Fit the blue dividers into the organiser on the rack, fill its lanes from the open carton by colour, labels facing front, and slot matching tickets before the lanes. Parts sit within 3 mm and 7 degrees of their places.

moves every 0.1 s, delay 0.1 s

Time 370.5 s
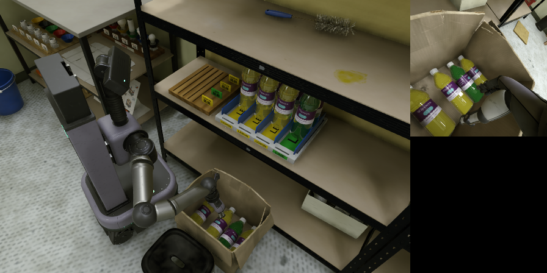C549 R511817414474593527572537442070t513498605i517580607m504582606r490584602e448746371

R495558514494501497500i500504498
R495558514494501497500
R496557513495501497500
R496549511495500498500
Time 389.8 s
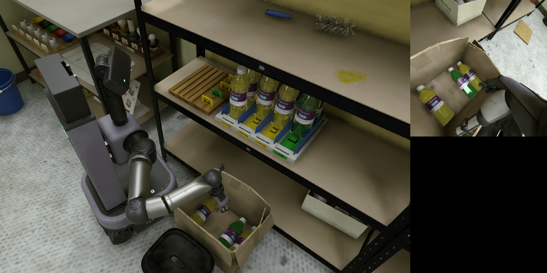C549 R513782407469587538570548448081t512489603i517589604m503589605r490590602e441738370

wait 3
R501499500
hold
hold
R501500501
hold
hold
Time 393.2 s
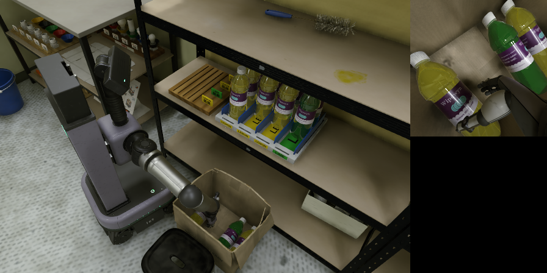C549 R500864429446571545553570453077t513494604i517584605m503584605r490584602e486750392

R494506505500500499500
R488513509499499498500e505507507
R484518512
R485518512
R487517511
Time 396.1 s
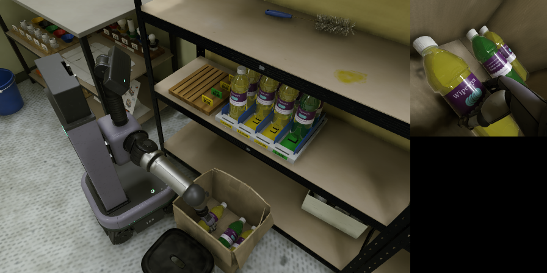C549 R503872424483597518574524438066t514500605i517579605m503579605r489579602e489757398

Rt499491499i500509499m500509500r500509500
Rt499490498r500507500
Rt499491497r500505500
Rt499497499
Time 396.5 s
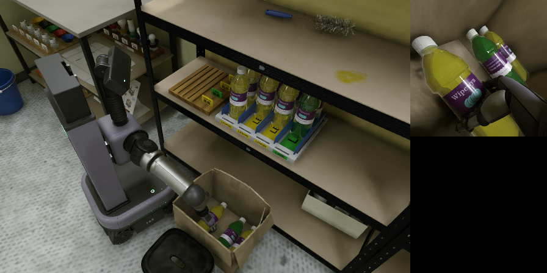C549 R504872424483597518574524438081t513491604i517589604m503588605r489588603e489757398

R499499500i501500500
Rt500501501m501500500
R499499499
hold
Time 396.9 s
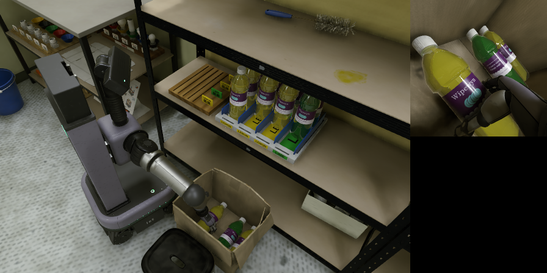C549 R503872424483597518574524438081t512489603i518589604m503589605r489589603e489757397

hold
hold
R499502502501501504500t500503501i500498501m500498500r500498500
R499505503502502507500t500506502i499494502r500493500
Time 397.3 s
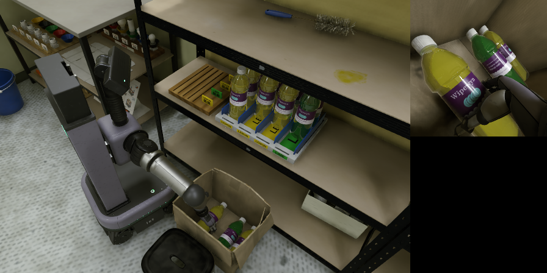C549 R503872423483597518574525438081t513490603i518589604m504589605r489589603e489757397

R499505503502502507500t500503501i500495501m500496500r500498500
R499504502t500509500i500489500m500489500r500492499
Rt500510500i500499500m500487500r500490499
R500501501t500502500i500503499m500499500r500496500
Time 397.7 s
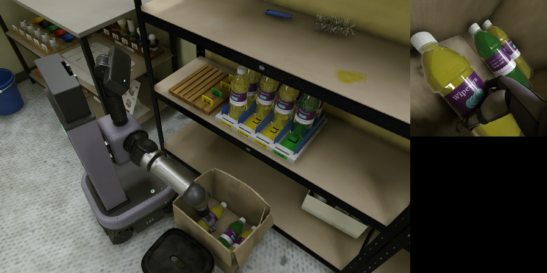C549 R503874424477595520571530437072t513496605i518580606m504581605r489582602e490757398

Rt500512502i500498501m500501500
Rt500524502i499488502m500498500
Rt501531500i499484502m500494500r501496500
R500498500i499484502
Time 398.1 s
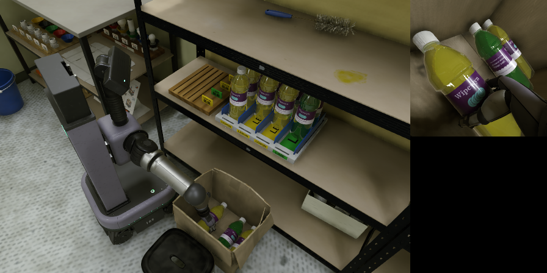C549 R503874424477595520571531437066t513502606i517582606m504580605r489581602e490757399

R499490499t502528497i500481501m500491500r500495500
R499479498501500499500r500494500
R502463494505501496500t501525497m500491500
R505449491510501493500i500484501r500493500
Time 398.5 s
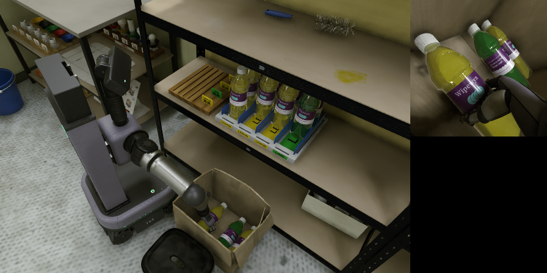C549 R502871424477595521571531437059t514507606i518579606m503578605r489579602e489756397

R508435487512501492500
R510429486512501492500
R512425487508500494500
R513426487505499496500
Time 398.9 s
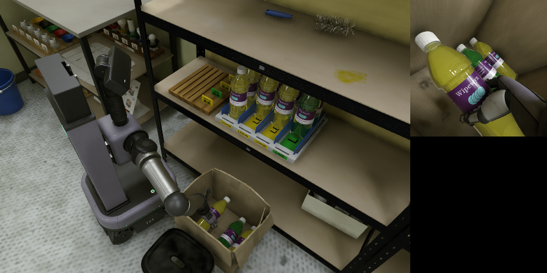C549 R506849420485593533573533440059t514507606i518578606m504578606r489578602e468744378

R514426488e451466481
R513427488
R513427488499498499500
R514427489t499524497r501493500
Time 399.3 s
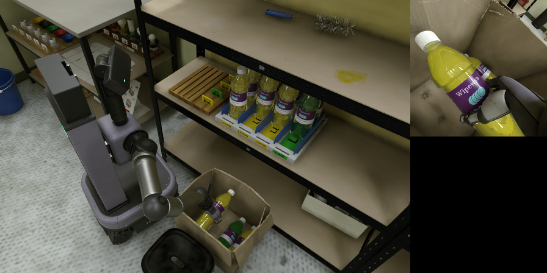C549 R510826416487593535574533441059t514507606i517578606m504578606r489578602e453734373

R514427490499498500500
R514427490499498500500
R514427490
R513430490499498500500
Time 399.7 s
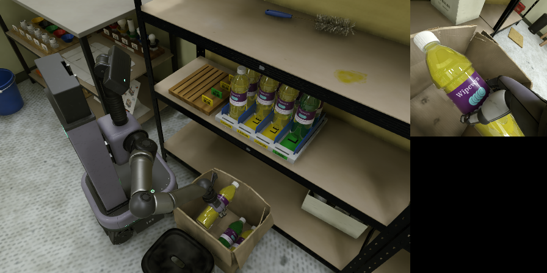C549 R514804413486593534575532443059t512507606i518578606m504578606r489578602e443729372

R509448493
hold
R502487499
hold
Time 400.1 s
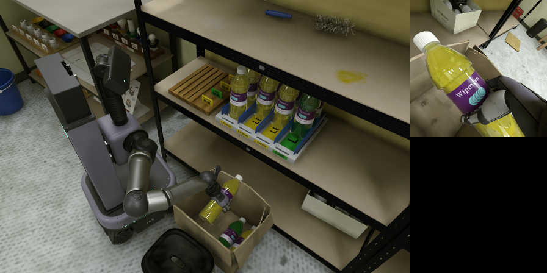C549 R517792411485593533576532443059t512507606i518578606m504578606r489578602e441728372

hold
hold
R502486502503500497500
R503473503507500495500e487499500
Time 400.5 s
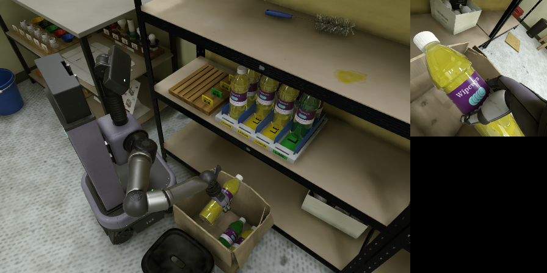C549 R517792411486593534576532444059t512507606i518578606m504578606r489578602e440728372

R505455506512499491500
R506443508515499489500t502524497i500486501r500493501
R508433509518499487500
R508429510519499486500e482513498
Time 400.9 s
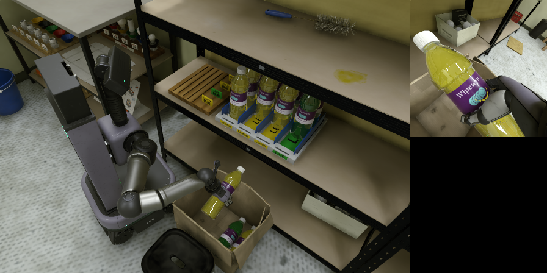C549 R519779413494589545579532448058t512507606i518578606m504578606r489578602e435729371

R509428511520499485500e488515498
R509428513520499485500m500492499r500494500e497513499
R510430516521499486500e503515498
R511431520521498486500e510513498
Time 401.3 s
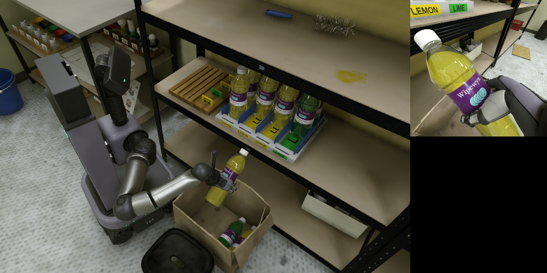C549 R522756417507577564585529456058t512507605i517578606m503578606r489578603e431733371

R513433523521498487500e516510498
R514434526521497487500e523509499
R515436529521497488500e527505500
R516438531521497488500
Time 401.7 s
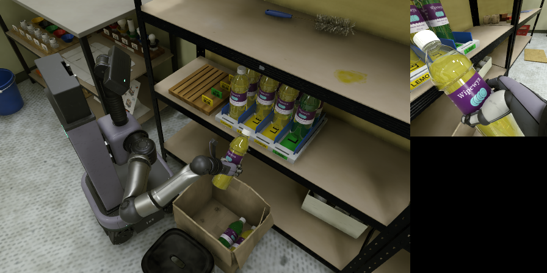C549 R527735425515558580590526464058t511507605i517578606m503577605r489579603e435737370

R517439534521497488500t505524498
R518441537521497488500
R519443539520497487500
R519444541520497487500e539498509
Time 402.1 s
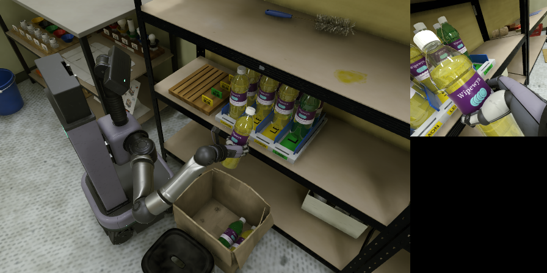C549 R534714438518533593594520474058t511507605i517578606m503577605r489578603e450738372

R520446543519496487500e543500512
R520449546518496486500e548500517
R522455550516495485500e552504521
R524462554513496485500
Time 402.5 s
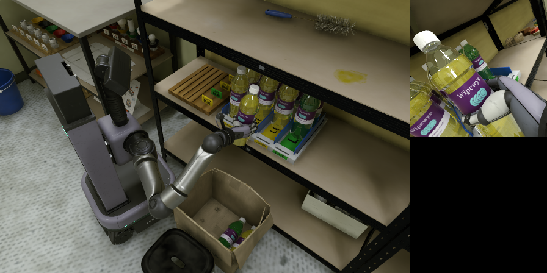C549 R541697453517511598598510482058t511506605i517578606m503577605r488578603e465738377

R527477554508497488500
R528491549505498491500
R524508538
R519520526t506525498i500487501
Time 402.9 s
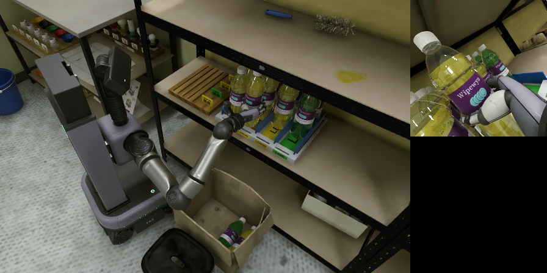C549 R549692467515502599599501485058t511506605i517578606m503577605r488578603e476737383

R512522515
R508518508
R503510504
R501504502
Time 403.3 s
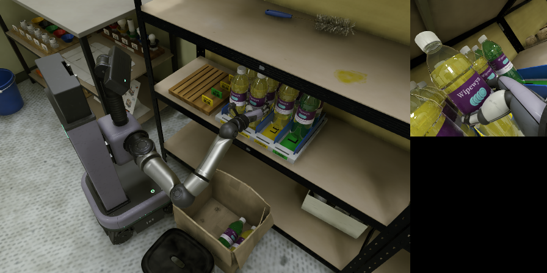C549 R554699472515500599599500485058t512506606i517578606m503577605r488578603e479738386

hold
hold
hold
hold
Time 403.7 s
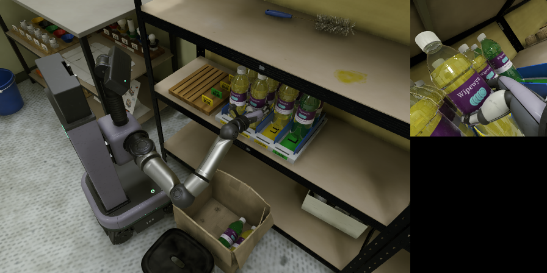C549 R554700473515501599599500485058t513506606i517578606m503577605r488578603e479738386

hold
R498496500
hold
hold
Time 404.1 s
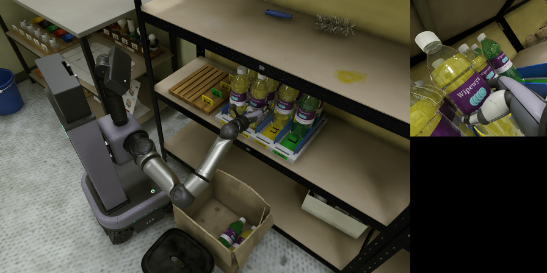C549 R554700473515501599599500485058t513506606i517578606m503577605r488578603e479738385

hold
hold
R499500502499500500500
R499504504498500499500
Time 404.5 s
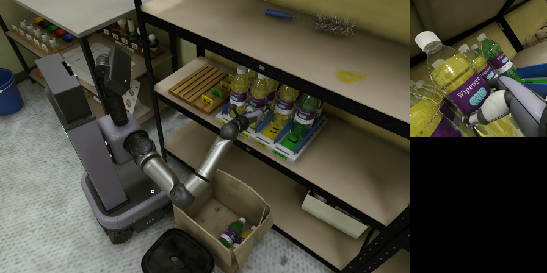C549 R554700472515501599599500485058t513506606i517578606m503577605r488578603e479738385

R500508505t504525498
R500510504
R499510502
R499510501500500500500t503519499i501490501m500495500r500496500
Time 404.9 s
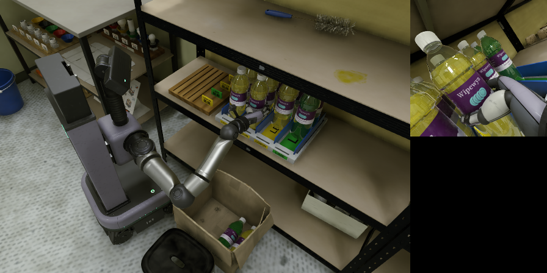C549 R554704474515502599599499485059t512506606i517578606m503577605r488578603e479738385

Rt501506500i500497500m500498500r500499500
R499501500t500499500i500501500m500501500r500501500
Rt501498500i500502500m500502500r500502500
Rt501498501i500502501m500503500r500503500
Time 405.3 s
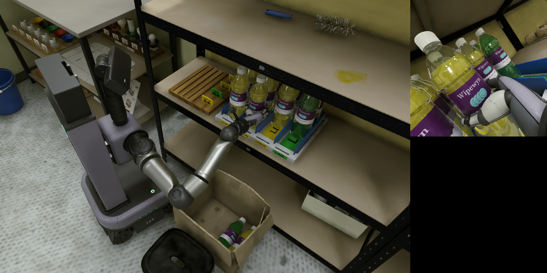C549 R554705474515501599599499485064t511503605i516581606m502579605r488580603e478738385

Rt501498501i500503500m500504500r500504500
Rt502493500i501505499m501508500r501507500
Rt502492499i502505499m501506500r501505500
Rt502492498i502504499
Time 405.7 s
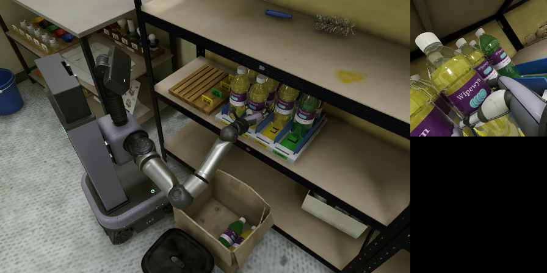C549 R554705474515502599599499485079t512496605i517588605m503586605r488586603e478738385

Ri502503499r501501500
Rt500498500i501503499
Ri500501500
Ri499498501
R500501500i499496502
hold
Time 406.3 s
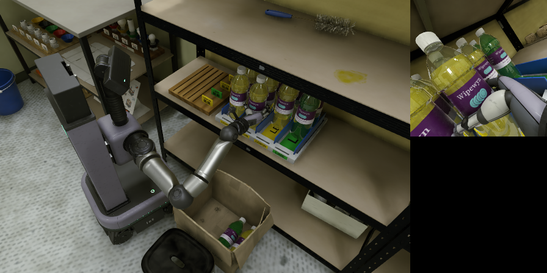C549 R554705474515502599599499485081t513492604i518589604m503587605r489587603e478738385

Ri500497501
R500500501
hold
R500499501
hold
R500499499
R499499496
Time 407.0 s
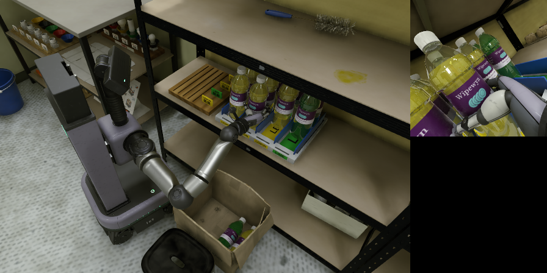C549 R554705474515502599599499485081t513492604i518587605m503587605r489587603e478738385

R498499489
R497499480
R494498470498500502500
R491496460495500505500
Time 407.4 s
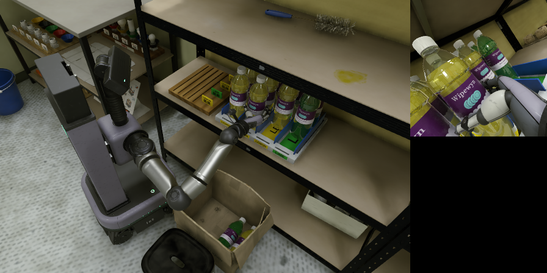C549 R553705468515502599599500485081t513492604i518586605m503587605r489587603e475738382

R486495456490500509500
R481496458486500513500
R475501461483499515500
R470509462481499517500e481498491
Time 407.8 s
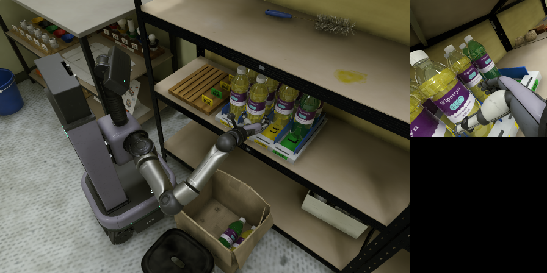C549 R548705454514517598598510484081t513492604i518586605m503587605r489587603e469739379

R465519461481499518500
R461528461480499518500
R458534461481499518500
R457539461481498518500
